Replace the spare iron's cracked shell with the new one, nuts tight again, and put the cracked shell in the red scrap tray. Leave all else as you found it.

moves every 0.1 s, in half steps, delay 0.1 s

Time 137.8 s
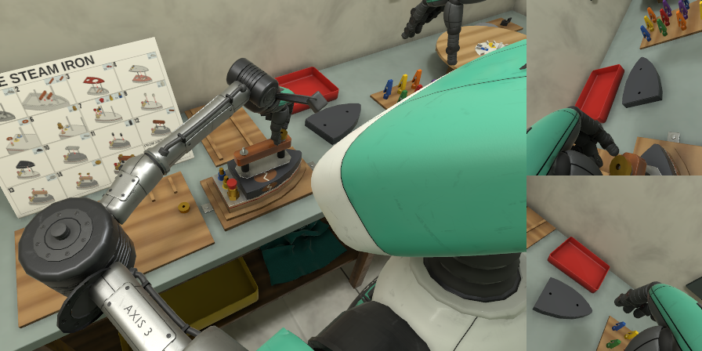C548 R581590413500600500453500588096t515488623i521606624m504606625r487607622l472604602e655592362 L510628393501600504449504414019t515477624i515430625m506457574r490460566l479461559e451591300

L499502502499602497500e532532536
L501502503499604497500t500495500i500505500
L501500503501608498500
L504502499501596498500i500506500
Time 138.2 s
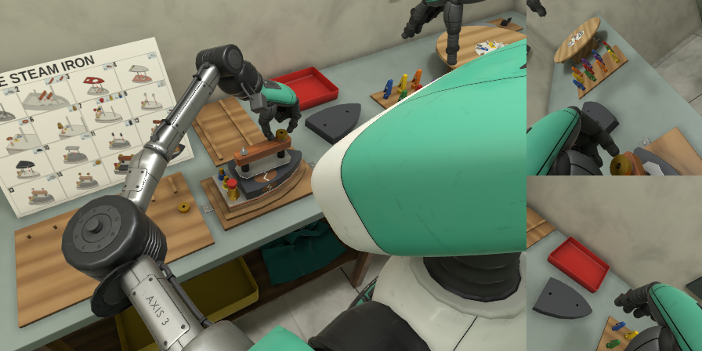C548 R581590413500600500453500588096t515488623i521606624m504606625r487607622l472604602e655592362 L510628393505600502405505471014t515474624i515433626m506457574r490460566l479461559e461597310

L503500499499556497500t500496500i500506500
Lt500499500i500503500
Lt501492498i501508497m500500499r500500499l500499499
Lt501486496i502514495m500500497r500500497l500500497
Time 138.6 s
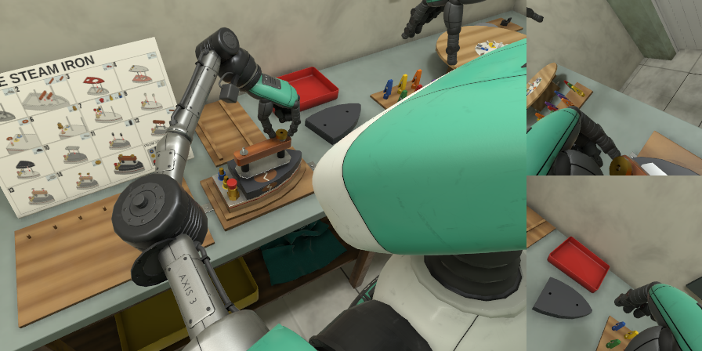C548 R581590413500600500453500588096t515488623i521606624m504606625r487607622l472604602e655592362 L510628393506600501400506495012t515473624i515435626m506457574r490460566l479461559e468596315

Lt502485496i503515495
L500498500500498500500t501493498i501509498m500500497r500500497l501500497
L500498500501464503500t502495499i501507498m500500497r500500497l501499498e459498471
L498498499501420503500m500500497l501499498
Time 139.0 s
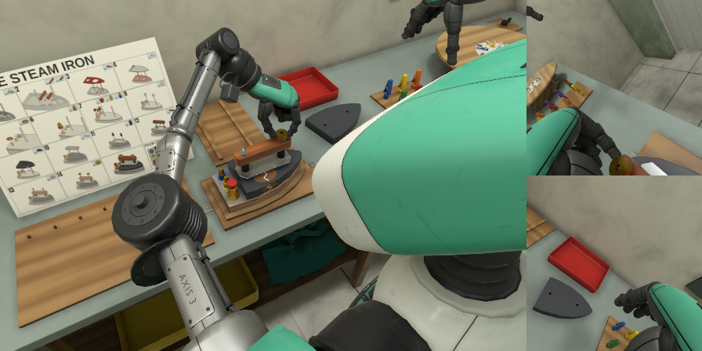C548 R581590413500600500453500588096t515488623i521606624m504606625r487607622l472604602e655592362 L510628394505600501401505486011t515473624i515437625m506457570r490460562l479461556e465596313

L498498495500398500500t502492498m500500497r500500497l500500498e415488428
L498496495501396498500t502490498i501508498m500500497l500500498
L499496496503398499500t502489497i501511497m500500497r500499497l500500498
L501496498503402499500t502489497i502513496m500500497l500499498
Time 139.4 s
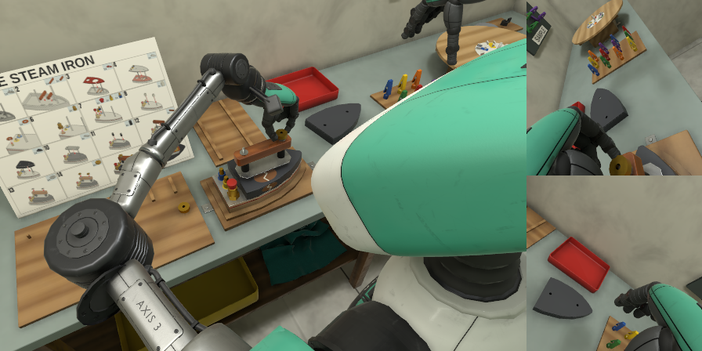C548 R581590413500600500453500588096t515488623i521606624m504606625r487607622l472604602e655591362 L510628393502600504442505419009t515470624i515436625m506456566r490459558l479460553e451591301

L501496498503404499500t502487496i502515495m500500497
L501496498500402500500i502516495m500499498r499499498e511462506
L501496498502398501500i502516495l500499499
L500496500502392501500m500499499
